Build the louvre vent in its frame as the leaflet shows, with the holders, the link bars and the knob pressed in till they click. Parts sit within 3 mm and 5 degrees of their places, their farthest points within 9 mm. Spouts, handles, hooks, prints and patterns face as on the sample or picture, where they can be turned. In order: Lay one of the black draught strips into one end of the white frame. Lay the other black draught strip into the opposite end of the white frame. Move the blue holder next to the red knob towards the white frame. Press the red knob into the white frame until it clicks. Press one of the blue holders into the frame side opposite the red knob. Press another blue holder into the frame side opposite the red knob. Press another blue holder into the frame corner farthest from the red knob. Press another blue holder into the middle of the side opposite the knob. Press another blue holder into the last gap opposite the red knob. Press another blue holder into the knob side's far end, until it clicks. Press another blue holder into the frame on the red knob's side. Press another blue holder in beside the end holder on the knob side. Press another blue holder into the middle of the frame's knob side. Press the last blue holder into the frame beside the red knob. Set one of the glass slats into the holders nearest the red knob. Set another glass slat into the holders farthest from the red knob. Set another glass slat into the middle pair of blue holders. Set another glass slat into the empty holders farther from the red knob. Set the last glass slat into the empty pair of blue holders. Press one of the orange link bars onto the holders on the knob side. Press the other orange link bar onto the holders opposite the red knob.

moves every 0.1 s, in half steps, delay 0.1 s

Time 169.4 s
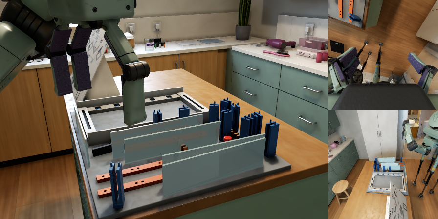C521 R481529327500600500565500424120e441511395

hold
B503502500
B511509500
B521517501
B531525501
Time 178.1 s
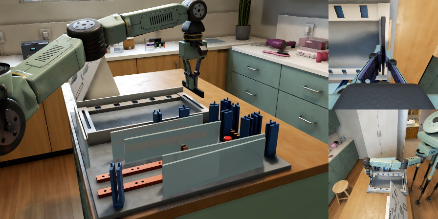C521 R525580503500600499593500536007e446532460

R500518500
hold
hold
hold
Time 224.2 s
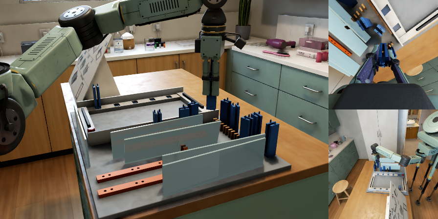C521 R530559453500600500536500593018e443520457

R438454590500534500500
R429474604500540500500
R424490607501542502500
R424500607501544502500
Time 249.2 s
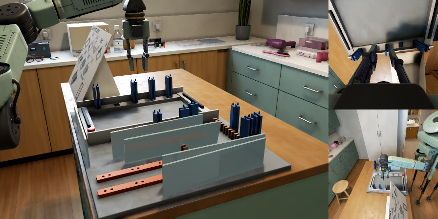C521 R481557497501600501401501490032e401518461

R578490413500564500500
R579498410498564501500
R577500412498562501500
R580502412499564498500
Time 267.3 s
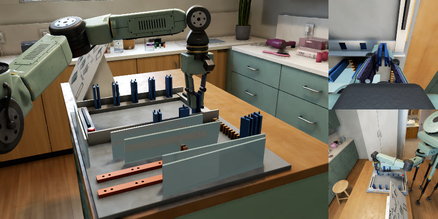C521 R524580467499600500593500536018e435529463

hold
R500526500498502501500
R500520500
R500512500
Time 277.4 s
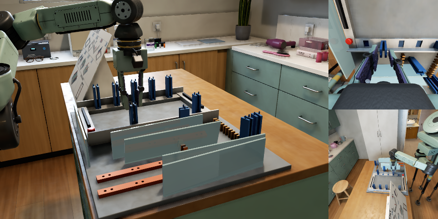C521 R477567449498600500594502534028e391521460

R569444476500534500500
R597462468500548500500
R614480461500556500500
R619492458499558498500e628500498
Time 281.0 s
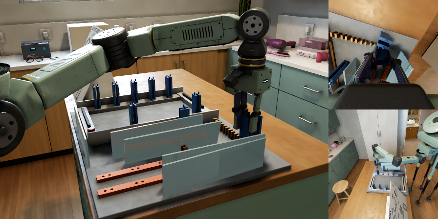C521 R551577423500600500560500420025e466534449

R485414513500504500500
R461418535500506500500
R437432554500510500500
R420458571498514501500
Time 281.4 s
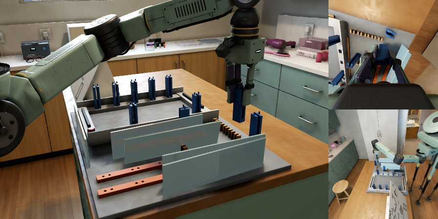C521 R546562428501600500557500418025e463527449

R407476583500518503500
R402492586500518503500
R403504585501518502500
R405516581501516502500e398508535
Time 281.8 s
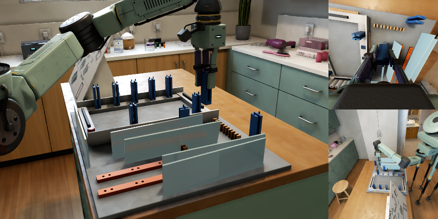C521 R523557448501600500544500410025e438527461

R416528571498514501500e401496523
R436542555500512503500e424506517
R461552535501508502500e453520513
R484548516e478524511
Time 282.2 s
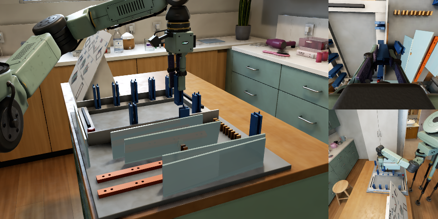C521 R509566460500600500536500407025e422529465

R496534505
R500518500
hold
hold
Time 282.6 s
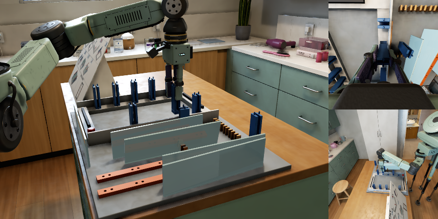C521 R508571461500600500536500407025e421532466

hold
R502508499
R504518499497500500500
R503524500
R500524500500500500500
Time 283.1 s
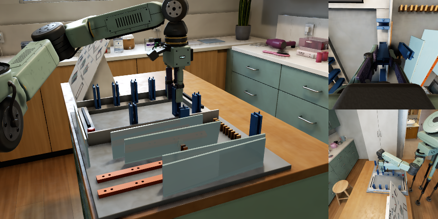C521 R509574461500600499536499407025e421534467

R500522500
R500518500
R500516500
R500514500
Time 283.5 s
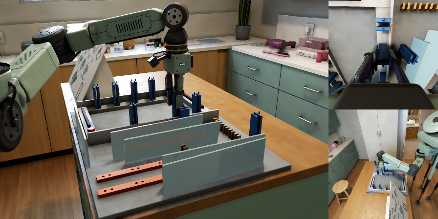C521 R509578461500600500536500407025e420536468

R500514500
R500518500
R500522500
R500526500
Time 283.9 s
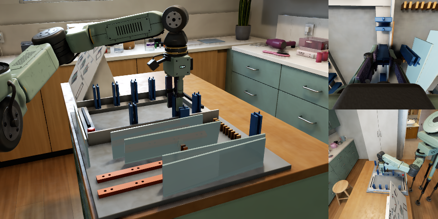C521 R508579461500600500536500407025e420536468

R500528500
R500528500
hold
hold
R500520500
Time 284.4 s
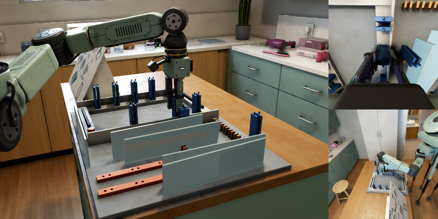C521 R508580461501600500536500407025e420537468

R500512500
R500506500
R500502500
hold
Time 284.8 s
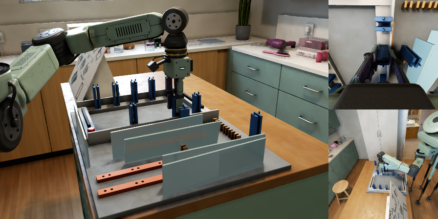C521 R509580461500600500536500407025e420537468

hold
R500502500498500501510
hold
hold
hold
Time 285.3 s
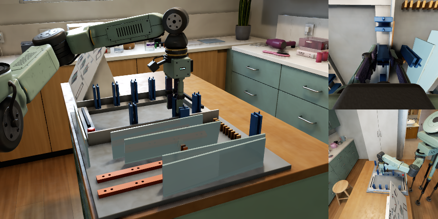C521 R509581461500600500536500407035e420537468

R500488500
R500468500
R502444499500500500494
R505424497500498500500
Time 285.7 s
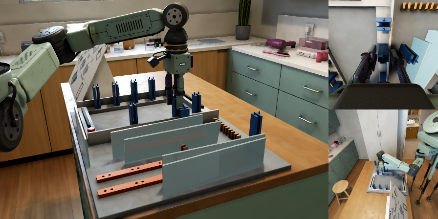C521 R509574461500600499536499407034e421534467

R516420489500486500500
R533432477500472500500
R552450466500458500500
R568468457500444500500
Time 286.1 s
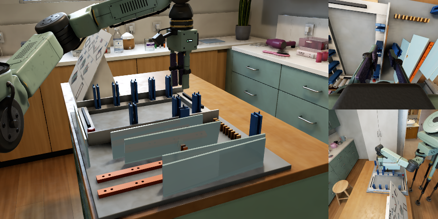C521 R514560457500600499550499413029e426526464

R574484453500438500500
R578494450500436500500
R578500450502434499500
R575500450502434499500
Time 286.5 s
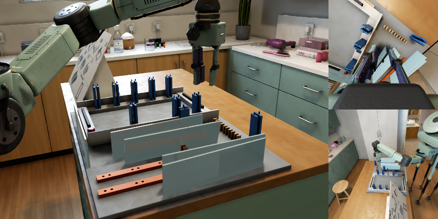C521 R532557446500600500587500450029e446519455

R578500448500434500500
R579502449500436500500
R576508452502436499500
R567514456502442499500
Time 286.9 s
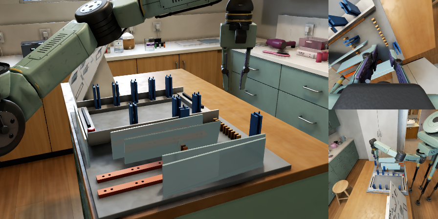C521 R549557434499600500600501498029e463518444

R555522464500452497500
R542534473499464498500
R526540484500478500500
R511538495
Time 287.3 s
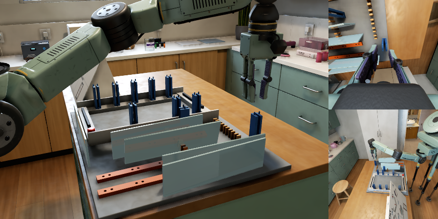C521 R559564428499600500597501526029e471521438

R502526499500498497500
hold
R498502501500500500500
R500500500
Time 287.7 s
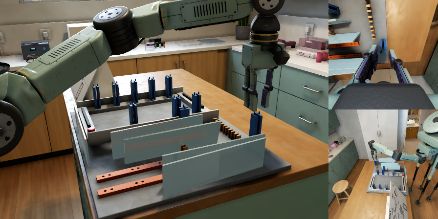C521 R559567428500600500596500527029e471522440

hold
R500510500
R500528500
R500546500
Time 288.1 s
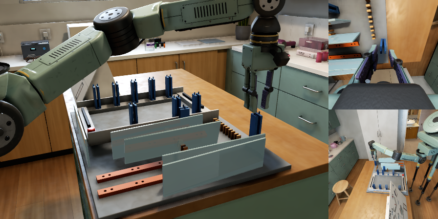C521 R559570428500600500596500527029e471523440

R500558500
R500552500e497514510
R500538500
R500520500500500500471
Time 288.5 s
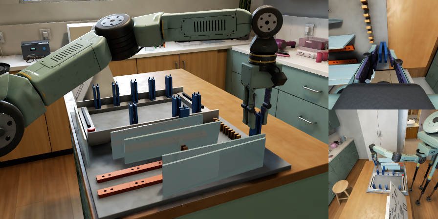C521 R559580428500600500596500527029e470527442

R498510501
R500502500
hold
hold
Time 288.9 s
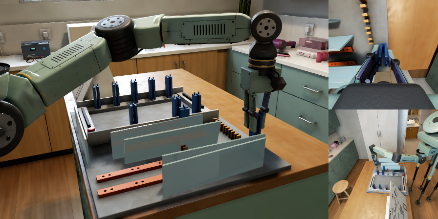C521 R559582428500600500596500527019e470527443

hold
hold
hold
R500488500
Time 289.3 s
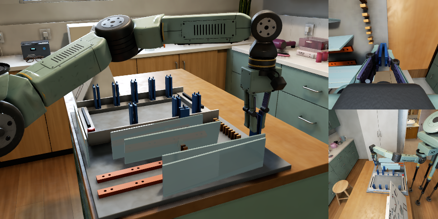C521 R559582428500600500596500527018e470527443

R498468501
R492442503
R481414508
R460406516500498500500
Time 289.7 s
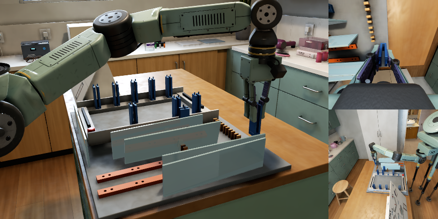C521 R557570429500600500596500527018e469522441

R435410526500496500500
R410434536e422472542
R392460544498496501500e404492558
R381480549498494501500e389496558
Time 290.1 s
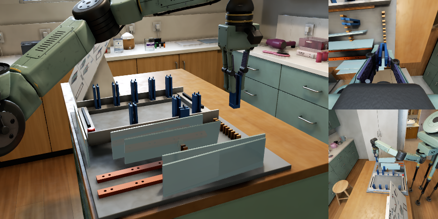C521 R539555436501600500596499530018e452515450

R376494550500494503500
R376502550500496503500
R378506549498496501500
R382518548498496501500
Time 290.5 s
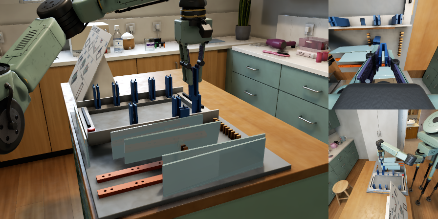C521 R512554447501600501594499533018e425515459

R391532543500496503500
R414548534498496504500
R446560524
R474560511
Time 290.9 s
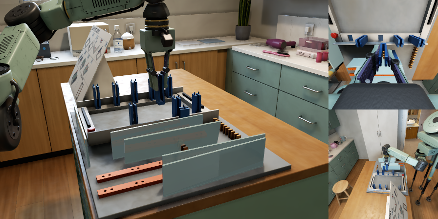C521 R494564454500600500594500535018e406521463

R491546504
R498528501
R500512500
hold
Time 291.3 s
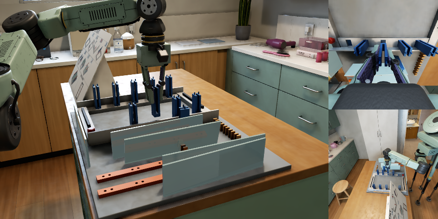C521 R492571455500600500594501535018e404524464

hold
R500510500
R498520501
R498526501
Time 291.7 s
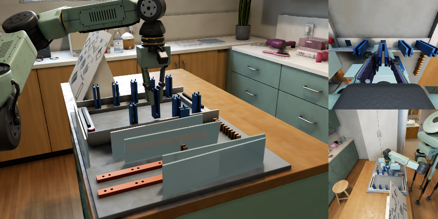C521 R492573455500600499594501535018e404525464

R500524500
R500522500
R500520500
R500516500
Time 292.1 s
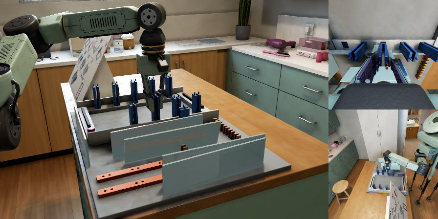C521 R492578455500600499594500535018e403528465

R500514500
R500514500
R500518500
R500522500500500500500
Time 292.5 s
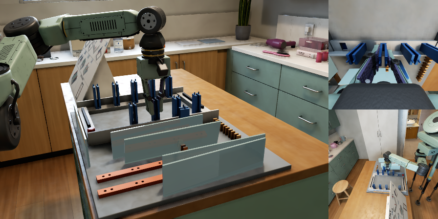C521 R492579455500600500594500535018e403529465

R501526502
R501530502
R501534502
R500528500
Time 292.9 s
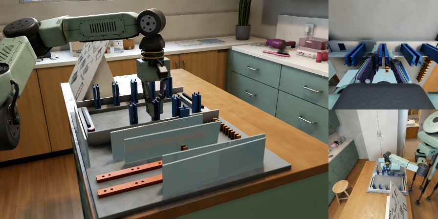C521 R492581455500600500594500535018e403529466

R500526500
R500518500
R500510500
R500506500
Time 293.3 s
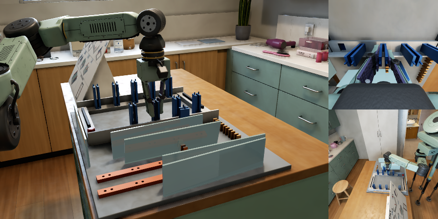C521 R492581455500600500594500535018e403529466

R500502500
R500500500
hold
hold
R500500500500500500510
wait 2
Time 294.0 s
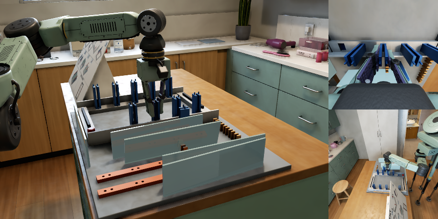C521 R492581455500600500594500535020e403529465

hold
hold
hold
R500492500
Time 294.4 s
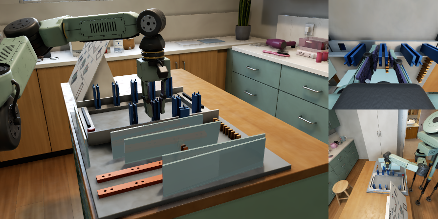C521 R492581455500600500594500535028e403529465

R500476500
R500454500
R500430500
R507424495498500501508
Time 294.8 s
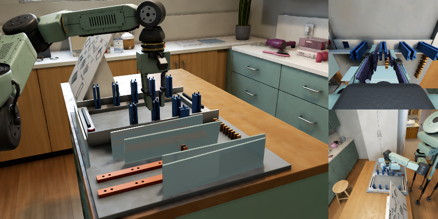C521 R492571455500600500594500535028e403525464

R518430490500502500500
R537448479500508500500
R557466467500512500500
R567486460501512502500
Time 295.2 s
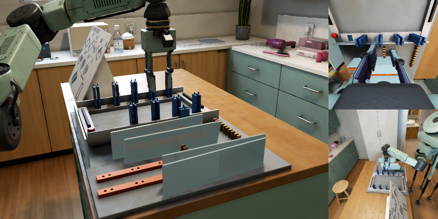C521 R498560452500600500595500532036e409520462

R569504459500512500500
R557520467499510498500e555500495
R538532478500508497500
R519536489502504499500
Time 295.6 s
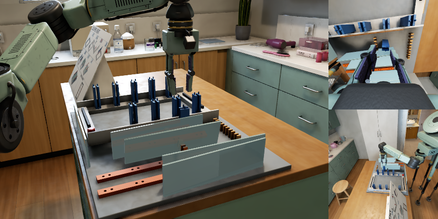C521 R512562443500600500597500523036e425519461

R507532495
R500522500
hold
hold
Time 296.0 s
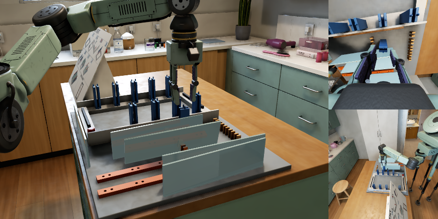C521 R513567443500600500597500523036e426521462

hold
R500518500500502500500
R500538500
R500554500
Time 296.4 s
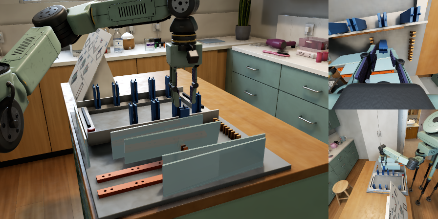C521 R513571443500600500598500522036e426523463

R500558500
R500546500
R500532500499500498464
R498514501
